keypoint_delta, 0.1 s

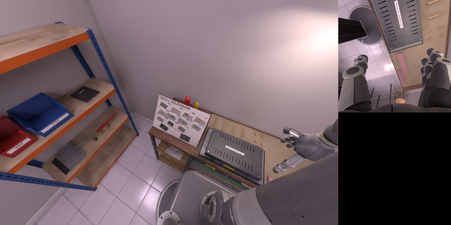R 558 558 167, 0 100 0, 76 0 65, 150, tips 0 -86 178, 30 93 177, 0 87 179, -30 92 178. Base. Head 28 52. Camera 1743, 0 79 62, 100 0 0

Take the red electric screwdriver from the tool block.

R500500500497500497504500503t500494498i500498501m500504499r500498501 B500500500 E499500
